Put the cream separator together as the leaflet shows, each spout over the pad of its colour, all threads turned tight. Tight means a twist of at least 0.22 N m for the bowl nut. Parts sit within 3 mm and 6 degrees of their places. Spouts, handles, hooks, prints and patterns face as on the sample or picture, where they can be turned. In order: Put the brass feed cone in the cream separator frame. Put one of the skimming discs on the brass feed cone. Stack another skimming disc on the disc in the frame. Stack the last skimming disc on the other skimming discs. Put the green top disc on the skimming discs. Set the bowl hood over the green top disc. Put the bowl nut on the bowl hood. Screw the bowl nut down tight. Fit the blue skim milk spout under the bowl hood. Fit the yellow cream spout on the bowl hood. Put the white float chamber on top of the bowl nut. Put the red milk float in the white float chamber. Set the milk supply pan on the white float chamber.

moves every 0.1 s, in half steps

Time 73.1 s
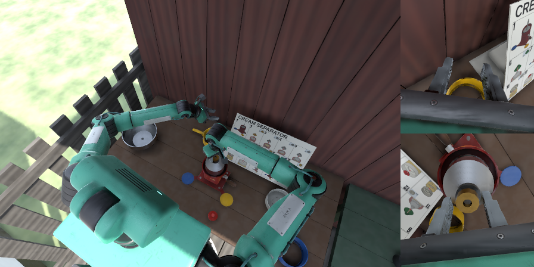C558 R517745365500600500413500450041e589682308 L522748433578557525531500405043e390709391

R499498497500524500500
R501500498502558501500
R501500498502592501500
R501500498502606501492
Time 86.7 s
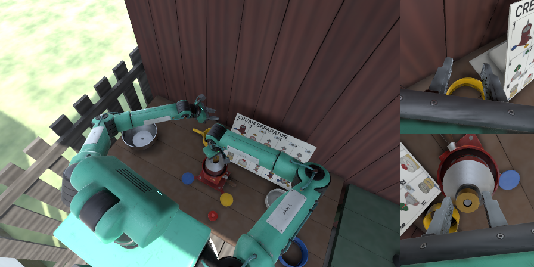C558 R517746365500600500419500442044e589673310 L522748433578557525531500405043e390709391

R499498497500510500500
R501500498500526500500
R501500498500558500500
R501500498502590501492
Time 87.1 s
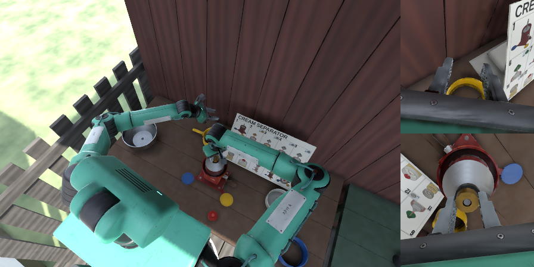C558 R517746365500600500407500462033e589674310 L522748433578557525531500405043e390709391

R501500498502604501500
R501500498502606501500
R501500498502608501500
R501500498502608501500
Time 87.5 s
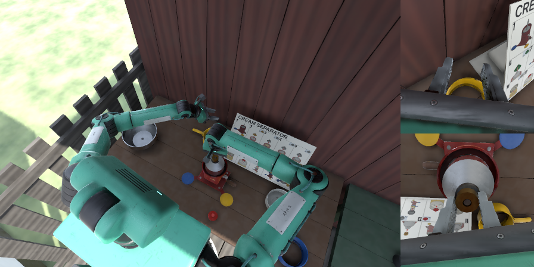C558 R517746365500600499408501540032e589677309 L522748433578557525531500405043e390709391

R499500497504606501500
R499500497504606500500
R499500497504608501500
R499500497504608501500
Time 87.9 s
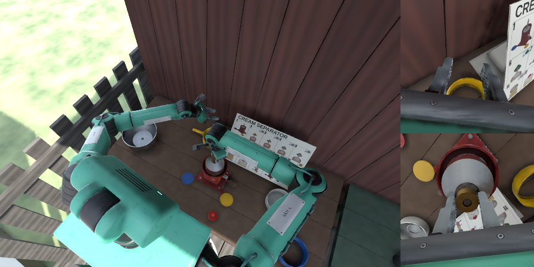C558 R517746365500600499466501594032e588681308 L522748433578557525531500405043e390709391

R499500497504606501500
R499500497502606501500
R499500497502608501500
R499500497504608501500
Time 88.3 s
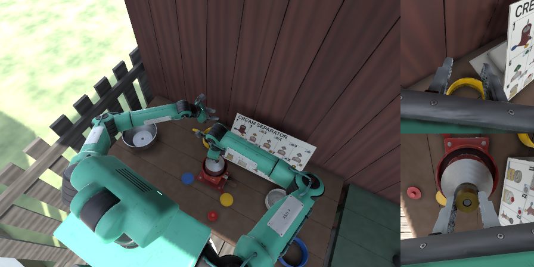C558 R517746365500600499545501589032e588686307 L522748433578557525531500405043e390709391

R499500497504606500500
R499500497503606499500
R499500497503608499500
R501500498503608499500e495520496
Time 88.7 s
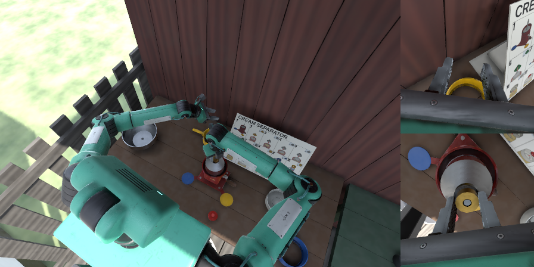C558 R517746365500600500596500529032e587691306 L522748433578557525531500405043e390709391

R501500498503606499500
R501500498502606501500
R501500498502608501500
R501500498502608501500
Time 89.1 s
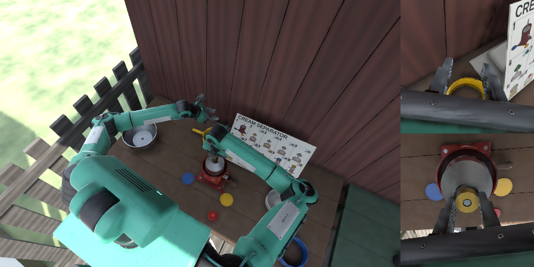C558 R517746365500600500587500451032e586696304 L522748433578557525531500405043e390709391

R501500498502608501500
R501500498503606499500
R501500498503606499500
R501500498502608501500
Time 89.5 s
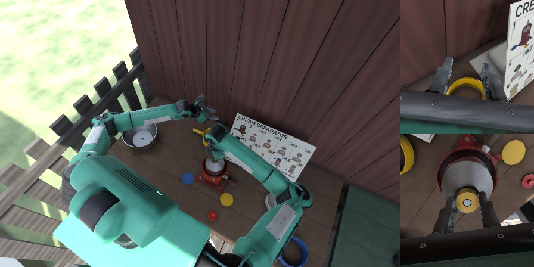C558 R517746365500600500534500406032e584703303 L522748433578557525531500405043e390709391

R499500497502608501500
R500500496502600501500
R500500496502562501500
hold
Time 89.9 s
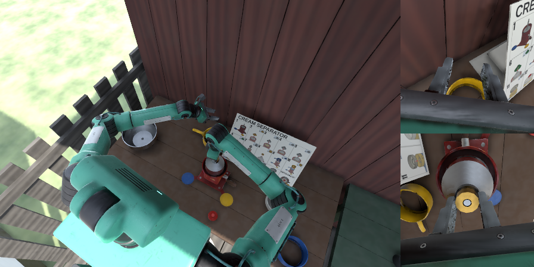C558 R517746365500600499461499408032e581709302 L522748433578557525531500405043e390709391

hold
hold
R501500496501484498512
R501500496501464498500
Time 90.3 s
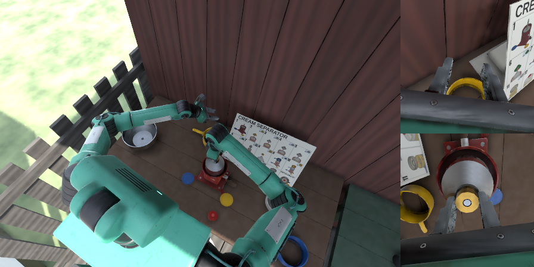C558 R517746365500600499461499408036e581709302 L522748433578557525531500405043e390709391

R499498497500434500500
R499496497500408500500
R501498498500396500500
R501498498500394500500
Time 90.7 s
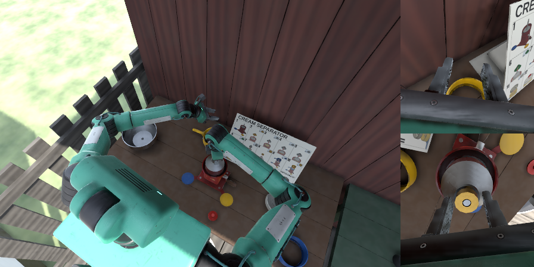C558 R517747365500600500523500403044e584703303 L522748433578557525531500405043e390709391

R501498498500394500500
R501498498498394499500
R501498498498394499500
R499498497499394502500
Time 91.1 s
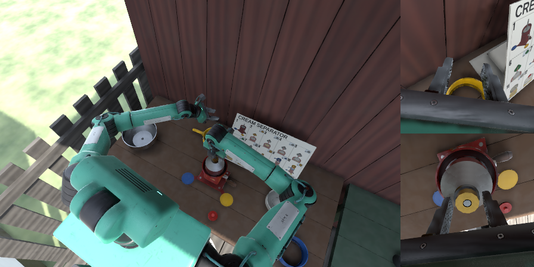C558 R517747365501600500586499449044e586696305 L522748433578557525531500405043e390709391

R499498497499394502500
R501498496498394499500
R501498498500394500500
R501498498500396500500
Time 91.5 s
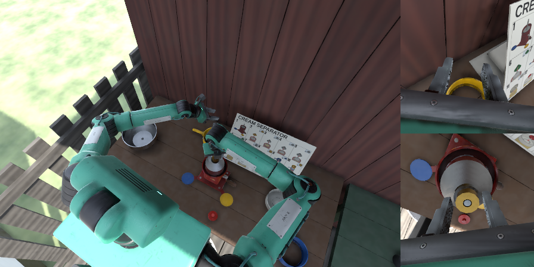C558 R517747365500600500596500527044e587691306 L522748433578557525531500405043e390709391

R501498498498396499500
R501496498498394499500
R499498497500394500500
R501498498500394500500
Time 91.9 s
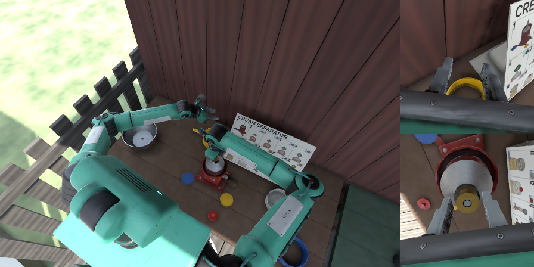C558 R517746365500600500548500588044e588685307 L522748433578557525531500405043e390709391

R501498496498394499500
R501498498498394499500
R499498497498394499500
R499498497498394499500
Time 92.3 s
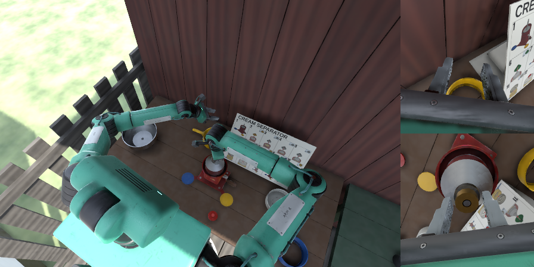C558 R517747365500600500470500596044e589681308 L522748433578557525531500405043e390709391

R501498498498394499500
R501498498498394499500
R501498496498394499500
R501498496498394499500
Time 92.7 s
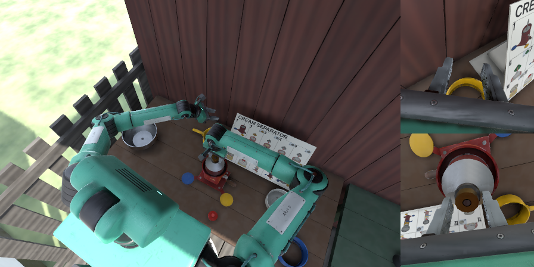C558 R517746365501600500411501545044e589677309 L522748433578557525531500405043e390709391

R499498497497394501500
R499498497498396499500
R501498498500396500500
R501498498500402500500
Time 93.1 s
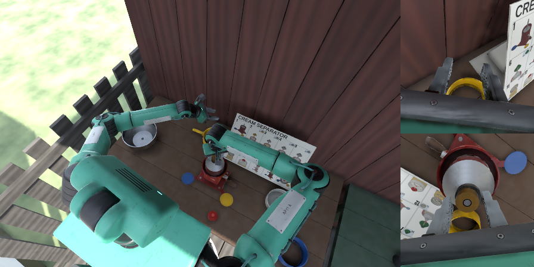C558 R517746365500600500405500467044e589674310 L522748433578557525531500405043e390709391

R501498498498438499500
hold
R499498497500496500500
hold
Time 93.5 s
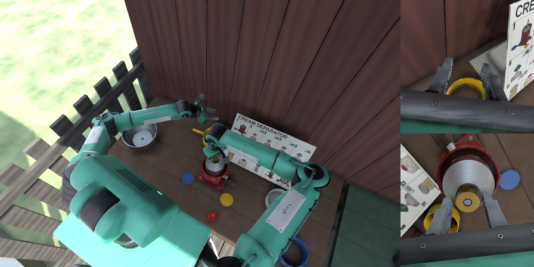C558 R517746365500600499418500443044e588673310 L522748433578557525531500405043e390709391

hold
R501498496500512500483
R501498496502526501500
R501500498502558501500
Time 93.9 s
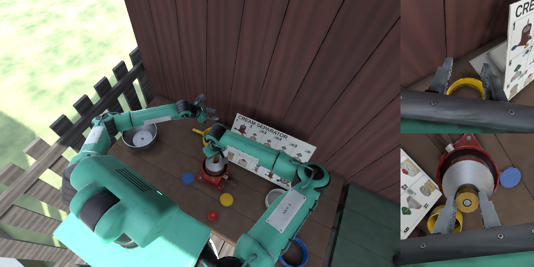C558 R517746365500600500413500450033e589673310 L522748433578557525531500405043e390709391

R501500498502590501500
R501500498502604501500
R501500498502606501491
R501500498502608501500
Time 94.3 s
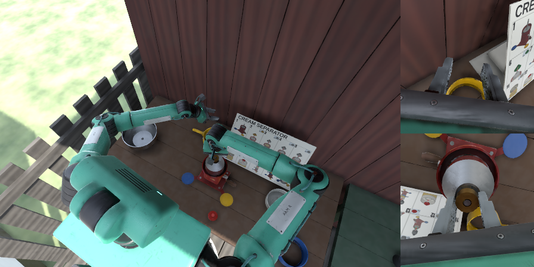C558 R517746365500600500402500521033e589676309 L522748433578557525531500405043e390709391

R501500498502608501500
R501500498502608501500
R499500497502606501500
R499500497504606501500e499514497
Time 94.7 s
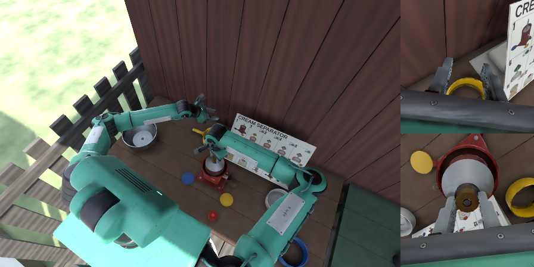C558 R517746365500600499448501585033e588680308 L522748433578557525531500405043e390709391

R499500497504608501500
R499500497504608501500
R499500497502606501500
R499500497502606501500
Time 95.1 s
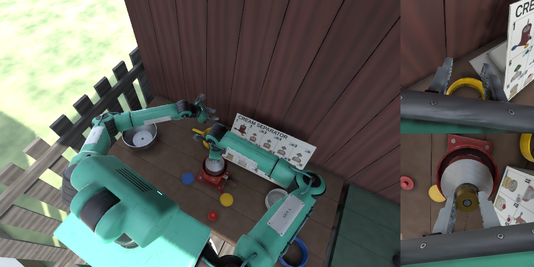C558 R517747365500600499526501597033e588684307 L522748433578557525531500405043e390709391

R499500497502608501500
R499500497502608501500
R501500498503606499500
R501500498503606499500
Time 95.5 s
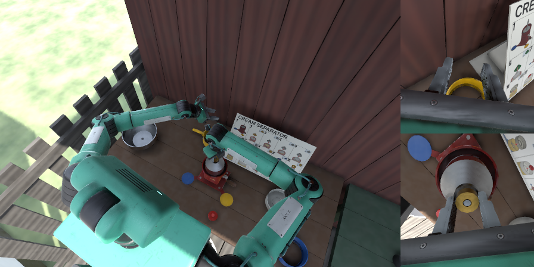C558 R517747365500600499588501548033e588689306 L522748433578557525531500405043e390709391

R501500498503608499500
R501500498503608499500
R501500498502606501500
R501500498502606501500
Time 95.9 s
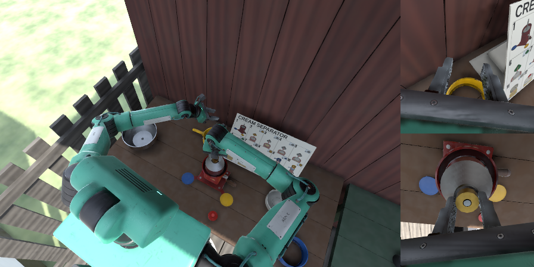C558 R517747365500600500595500469033e587694305 L522748433578557525531500405043e390709391

R501500498502608501500
R499500497502608501500
R499500497502608501500
R499500497502606501500
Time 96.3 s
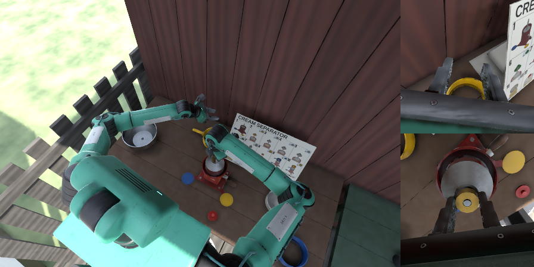C558 R517747365500600500552500414033e585701303 L522748433578557525531500405043e390709391

R499500497502606501500
R499500497502606501500
R500500496502600501500
R500500496500562500500
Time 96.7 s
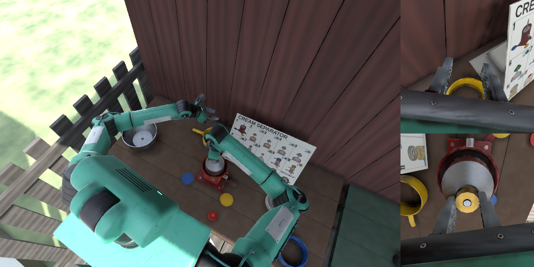C558 R517747365500600500475500403033e582708302 L522748433578557525531500405043e390709391

R500500496500522500500
hold
hold
R500498496500484500511
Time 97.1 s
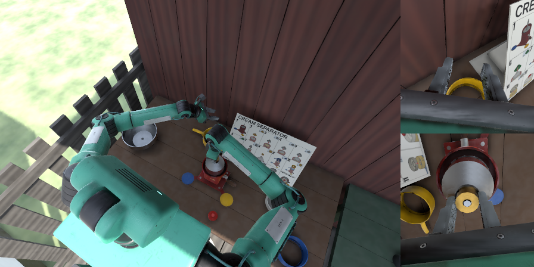C558 R517747365500600500457500410032e581709302 L522748433578557525531500405043e390709391

R500498496500464500500
R501498498500432500500
R500498500500406500500
R501498498498396499500
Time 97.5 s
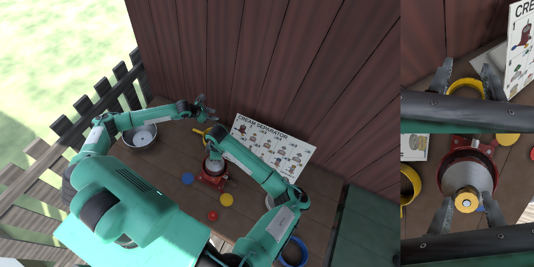C558 R517747365500600500503500400043e583704303 L522748433578557525531500405043e390709391

R501498498498394499500
R501498498500394500500
R501498498500394500500
R499498497500392500500
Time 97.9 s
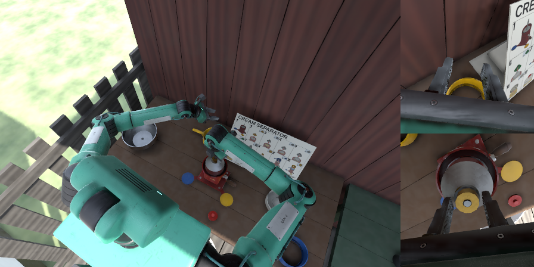C558 R517747365500600500574500433043e586698304 L522748433578557525531500405043e390709391

R499498497498392499500
R501498496498394499500
R501498498500394500500
R501498498500394500500
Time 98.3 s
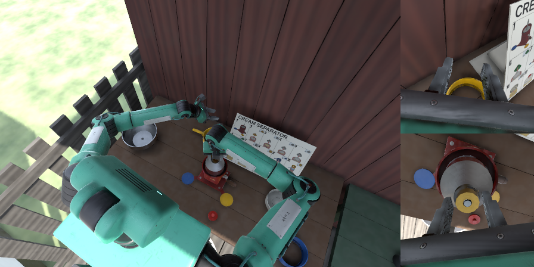C558 R517747365500600500600500497043e587692306 L522748433578557525531500405043e390709391

R501496498498394499500
R501498496498392499500
R501498498498392499500
R499500497498394499500
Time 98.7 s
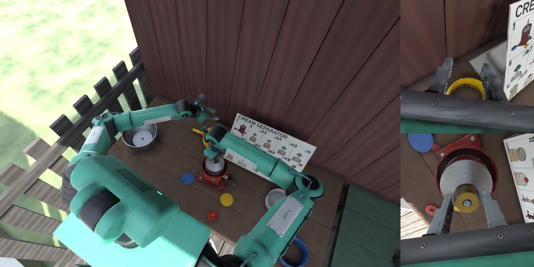C558 R517747365500600500563500578043e588686307 L522748433578557525531500405043e390709391

R499498497497394501500
R501498498497394501500
R501498498500394500500
R499498497500392500500
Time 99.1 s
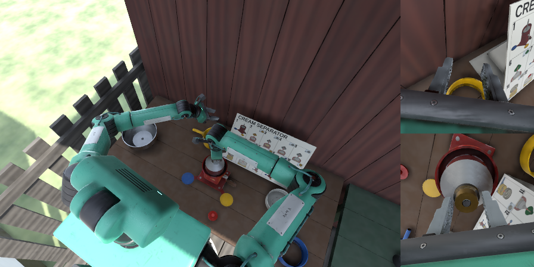C558 R517747365500600500488500599043e589682308 L522748433578557525531500405043e390709391

R501498496498400499500
R501498498498438499500
hold
hold
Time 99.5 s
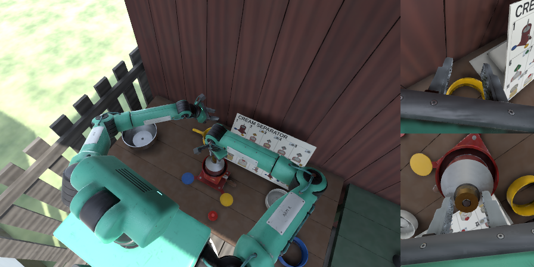C558 R517747365500600499443501582043e588679309 L522748433578557525531500405043e390709391

hold
R501498496502510501484
R501498496502524501500
R500498496500552500500
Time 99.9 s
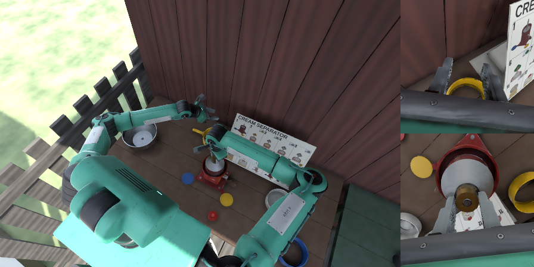C558 R517747365500600500450500587033e589680308 L522748433578557525531500405043e390709391

R499498497500580500500
R499498497502592501500
R499498497502594501492
R499498497502594501500
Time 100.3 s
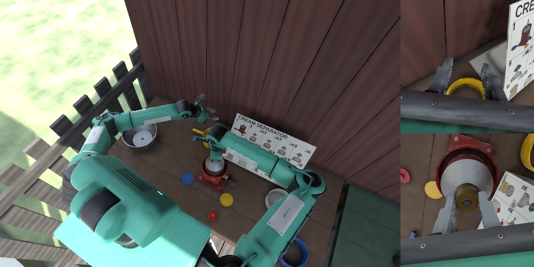C558 R517747365500600499513501599033e588683308 L522748433578557525531500405043e390709391

R499498497502594501500
R499498497502596501500
R499498497503596499500
R499498497503594499500
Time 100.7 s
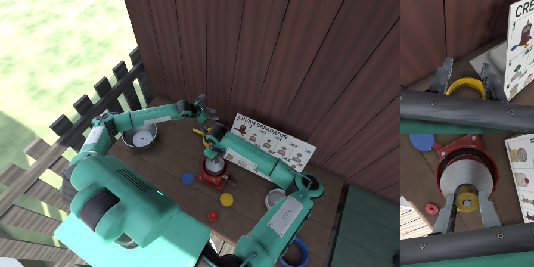C558 R517747365500600499569501572033e588687307 L522748433578557525531500405043e390709391

R499500497502590501500
R501500498502572501500
R501500498502552501500
R501498498502544501500
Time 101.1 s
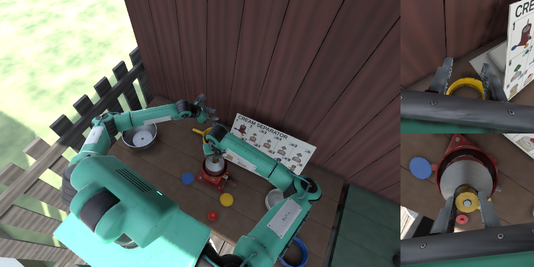C558 R517747365500600500598500521033e587691306 L522748433578557525531500405043e390709391

R501498498502542501500
R501498498500540500500
R501498498500540500500
R501498498500542500500
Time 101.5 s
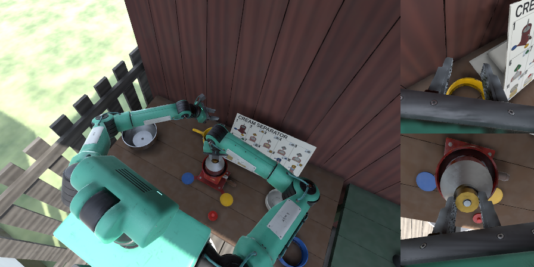C558 R517747365500600500599500485033e587693305 L522748433578557525531500405043e390709391

R501498498503542499500
R501498498503542499500
R500498496499484502500
R500498496497466501500
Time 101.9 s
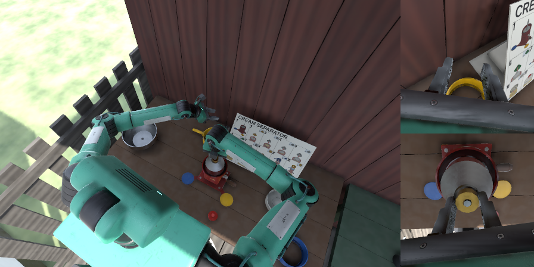C558 R517747365499600500596501471034e587695305 L522748433578557525531500405043e390709391

R501498498
hold
hold
R501498498501504498500
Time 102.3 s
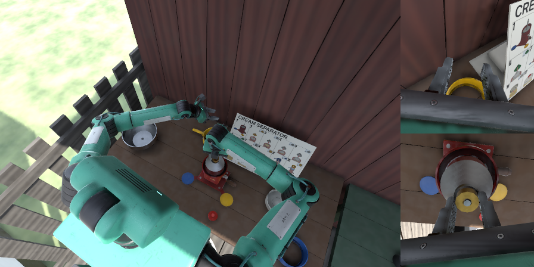C558 R517747365499600499597501477033e587694305 L522748433578557525531500405043e390709391

R501498498501508498500
hold
hold
hold
R501498498500502500515
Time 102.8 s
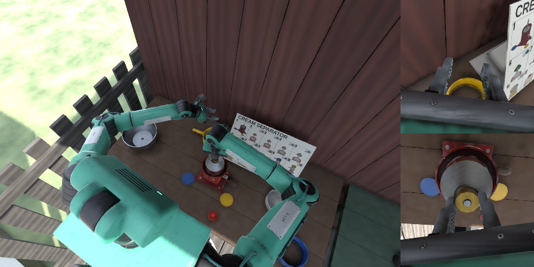C558 R517747365500600499597500475033e587694305 L522748433578557525531500405043e390709391

hold
hold
hold
hold
hold
